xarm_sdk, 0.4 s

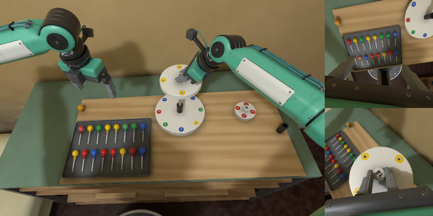R 694 -43 271, 11 62 -78, 98 -18 0, 27. L 519 187 326, 0 0 -100, 0 -100 0, 110. Base. Camera 246 -153 763, 51 22 -83, 31 -95 -7
right.set_servo_cartesian([694.1, -42.9, 271.4, -179.9, -39.1, 79.4])
right.set_gripper_position(210)
left.set_servo_cartesian([519.1, 187.2, 325.5, 180.0, 0.1, 0.0])
left.set_gripper_position(850)
base.move(0.0, 0.0, 0.0)

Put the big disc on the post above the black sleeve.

right.set_servo_cartesian([694.1, -43.2, 261.4, -179.9, -39.1, 79.4])
right.set_gripper_position(0)
left.set_servo_cartesian([519.0, 187.0, 325.7, 180.0, 0.1, 0.0])
base.move(0.1, 0.1, 0.0)
